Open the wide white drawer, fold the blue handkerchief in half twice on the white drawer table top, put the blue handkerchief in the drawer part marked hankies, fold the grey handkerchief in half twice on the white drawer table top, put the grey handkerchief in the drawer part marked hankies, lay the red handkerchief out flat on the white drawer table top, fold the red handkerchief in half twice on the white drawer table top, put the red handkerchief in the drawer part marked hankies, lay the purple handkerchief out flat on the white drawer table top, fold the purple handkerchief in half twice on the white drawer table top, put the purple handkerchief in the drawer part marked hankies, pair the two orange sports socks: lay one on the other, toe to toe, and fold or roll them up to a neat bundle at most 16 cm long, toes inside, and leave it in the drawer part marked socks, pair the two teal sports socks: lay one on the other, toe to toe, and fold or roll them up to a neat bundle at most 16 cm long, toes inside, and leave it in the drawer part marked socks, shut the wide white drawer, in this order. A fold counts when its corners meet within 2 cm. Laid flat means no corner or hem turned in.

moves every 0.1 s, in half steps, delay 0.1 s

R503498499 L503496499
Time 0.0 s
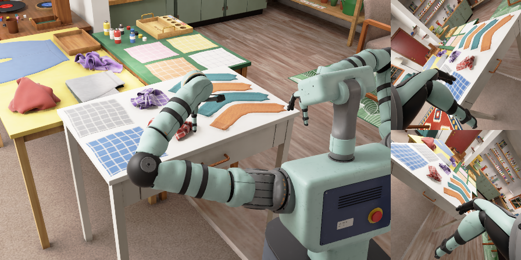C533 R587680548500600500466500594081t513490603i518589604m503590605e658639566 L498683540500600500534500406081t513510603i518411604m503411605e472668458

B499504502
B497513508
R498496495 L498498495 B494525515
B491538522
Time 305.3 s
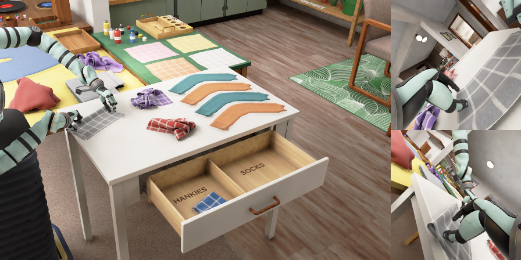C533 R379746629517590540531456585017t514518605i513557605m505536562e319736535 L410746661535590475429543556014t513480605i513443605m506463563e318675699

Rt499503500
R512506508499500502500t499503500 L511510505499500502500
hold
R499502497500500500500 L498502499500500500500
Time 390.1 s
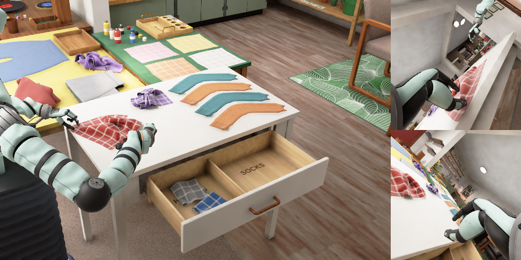C533 R462721568510587548518451585014t513521605i513558605m506536562e432689455 L376747629565576498424565503011t513477605i513445605m505464563e257707629

R420522549513502497500 L496496500t500516500
R424522549513502497500 L496496500t500513500
R428524547513500497500 L496496500t500509500
R433524545513500497500 L496496498t499504500
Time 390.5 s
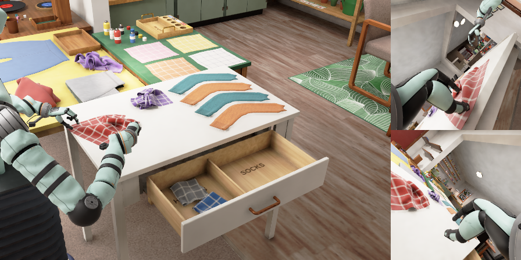C533 R446725579513582555517443581014t513521605i513558605m506536562e423710462 L376745629564576498424564503020t513487605i513445605m505464563e257707630

R438526543512500499500 L496496498t499500500
R443528543510500498500 L498496499500500500500t500495500
R444528546 L500496504t500489499
R447530547 L500498509t500488499
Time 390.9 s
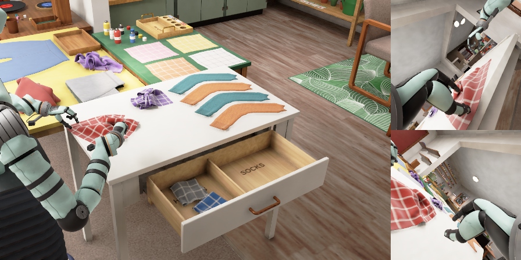C533 R433731589514577562517437575014t513521605i513558605m506536562e411724471 L375744629564577498423564503023t512489606i513445605m505464563e257706630

R452530547 L500498513t500491499
R454532544 L501498516
R463530533 L501498512
R474530521 L499500506
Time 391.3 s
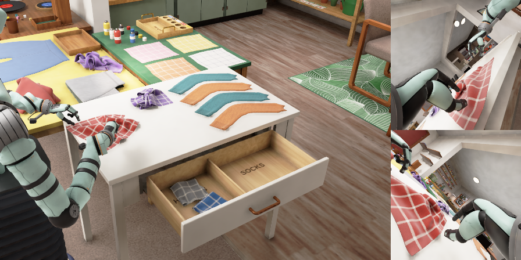C533 R423737600514577562516436575014t513521605i513558605m506536562e400732482 L376743632564577498423564503011t513478605i513445605m505464563e258704633

R487528509 L499504502
R496526500 L498510499
R497524496 L497520496
R497522496 L498526495
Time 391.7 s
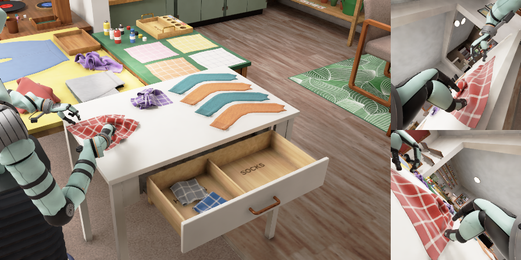C533 R420743603514577562516436575014t513521605i513558605m506536562e396734485 L376744634564577498424564503011t513477604i513445605m505464563e258704634

R497518496 L499524497
R497512496 L499516497
L497512496
Lt500505501
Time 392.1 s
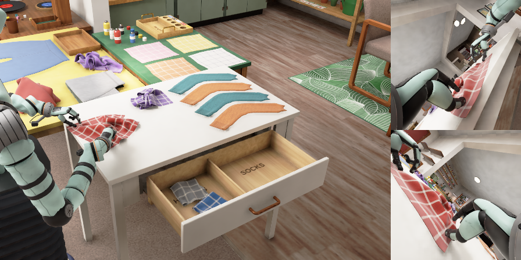C533 R420747603514577562516436575012t512523604i513558605m506536562e396734485 L376748634565576498424565503006t513473603i513445605m505464563e259706632

Rt501497501 Lt500507502
Rt501496501 Lt500509502
Lt500510502
Rt501495501 Lt500511502
Lt500512502
Rt501494501 Lt500513502
R499504497t500493501 Lt500514503
R497504492 L500508496t500515503
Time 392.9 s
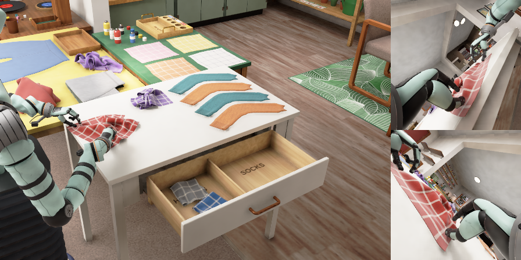C533 R420747603514577562516436575011t513524604i513558605m506536562e396734485 L376748634564576498424564503005t513472603i513445605m505464563e259706632

R495504484 L502508492t500516503
R494504477t500492501 L504508488
R494504472 L505510485t502517502
R494506468t500491501 L509510482
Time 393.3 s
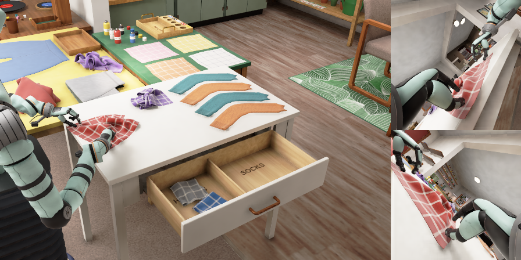C533 R419747601514577562516436575011t513523604i513558605m506536562e395734482 L377747633564576498424565503007t511474604i513445605m505464563e259707632

R494506468 L509510482t504517502
R494506468t499490501 L508510484t505518502
R494506468 L506510483
R494506468 L506512483t506518502
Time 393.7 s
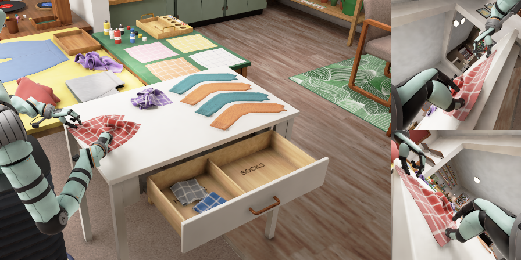C533 R418747594514577562516436575011t513523604i513558605m506536562e394734476 L378747630564576498424564503008t510474604i513445605m505464563e260709631

R492506467t499490501 L508512484t506519502
R491506469t499489501 L509512482t507519502
R493506470t499489501 L507512481t507519502
R494506468 L506512483t507520502
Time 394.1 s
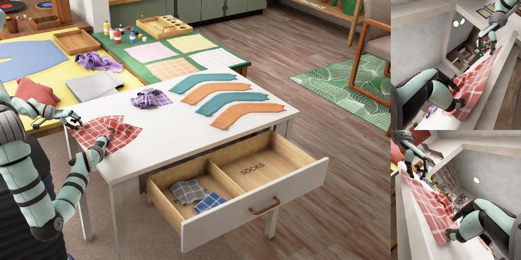C533 R416747588514577562516436575012t513523604i513558605m506536562e392733469 L380747627564576498424564503008t511475604i513445605m505464563e261711630

R494506468t499488501 L508512484
R494506468 L508512484
R494508468 L506512483t506520501
R494508468 L507512481
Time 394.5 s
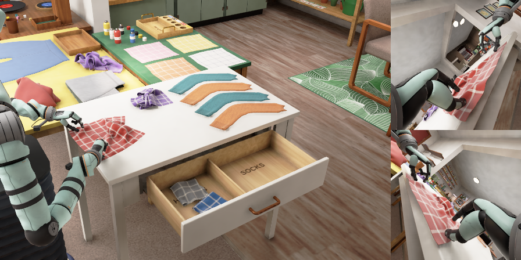C533 R415747581514577562516436575013t513522604i513558605m506536562e391731463 L381747624564576498424564503009t513476604i513445605m505464563e262713629

R494508468 L508514484t506520501
R495508475 L506514487
R497508483t500487502 L504512488t505520502
R498506490 Lt504520502
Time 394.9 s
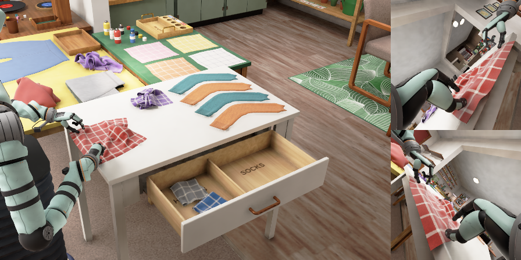C533 R413747576514577562516436575012t513522604i513558605m506536562e389730457 L383747622564576498424564503010t514477604i513445605m505464563e263714627

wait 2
Rt499486501
Lt503520501
hold
R499506497 L502512496
R499490497 L502496496
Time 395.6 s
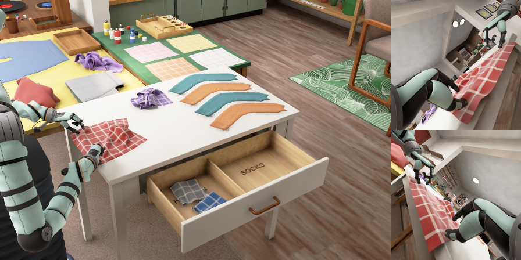C533 R413746575514577563516436575013t513522604i513558605m506536562e389729456 L383747621564576498424564503010t514477605i513445605m505464563e263715627

R500470496 L501476498t502519501
R499458497 L499462497t501515500
R496458498t501506500 L497460496t499501500
R496474498t501511499 L495474497t497487499
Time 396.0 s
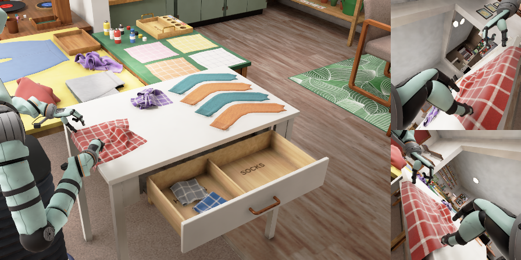C533 R414740574514577562517436575025t512509605i513558605m506536562e390729456 L384741621564577498423564503028t516495606i513445605m505464563e263713629

Lt497484499
Rt500506499 Lt498487499
Lt499493499
hold
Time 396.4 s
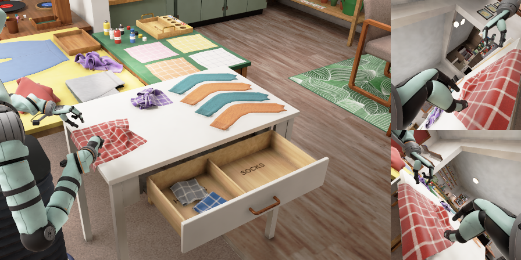C533 R414737574514577562516436575015t513520605i513558605m506536562e391729456 L383738621564577498423564503013t513480605i513445605m505464563e263712630

Rt500501500
R497502496 L497502496t500499500
R497504496
hold
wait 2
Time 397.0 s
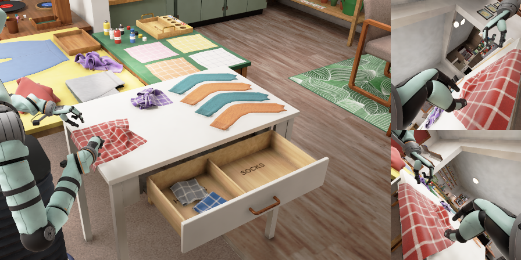C533 R414738574514577562516436575014t513521605i513558605m506536562e391729456 L383738621564577498423564503010t513477604i513445605m505464563e263712630

R516502517502502501500 L521502512500498500500
R538500541500506500500 L547502528499494502500
R556502563500508500500 L568502543499492502500
R565502575500510500500 L579502553499492502500
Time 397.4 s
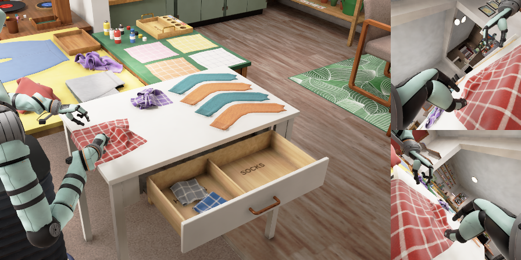C533 R419738581516577562519436575014t513521605i513558605m506536562e393730461 L390739625564577499423564500010t513477604i513445605m505464563e268714632

R567500576497512501500 L581502554499492502500
R563498571497514501500 L578500550502490501500
R556498563500514500500 L570498544502490501500
R550498556500512500500 L564498538502490501500
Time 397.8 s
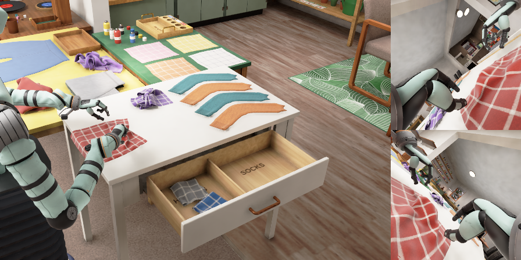C533 R435738598520578560526437573014t513521605i513558605m506536562e400732480 L409739638563578503422563495010t513477604i513445605m505464563e285717638

R544500551498512499500 L556498535502490501500e582498519
R540500545498514499500 L549500531499490502500
R531502536500514500500 L539500524499490502500
R522502527500512500500 L528500516501490503500
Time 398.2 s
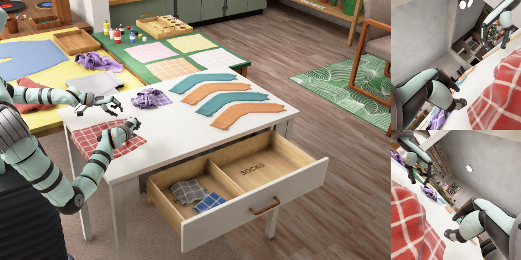C533 R445738609525578557533438571014t513521605i513558605m506536562e402731495 L421739646562578507422562490010t513477604i513445605m505464563e299717641

R513500515498512499500 L516500508502490501500
R504502506498510499500 L508502502500492500500
R499508502 L501508498
R499514497500502500500 L499512497
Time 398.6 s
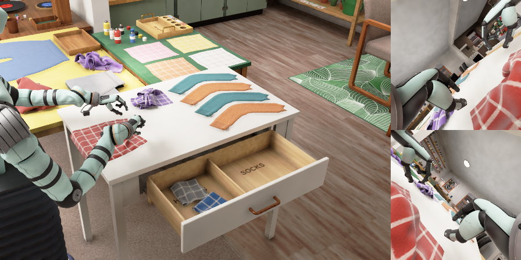C533 R448739612529579554538438569014t513521605i513558605m506536562e398731503 L425739648560579511423561485010t513477604i513445605m505464563e304720639

R499518497 L499516497
R497522496 L497522496
R497524496 L497526496
R497524496 L498526495
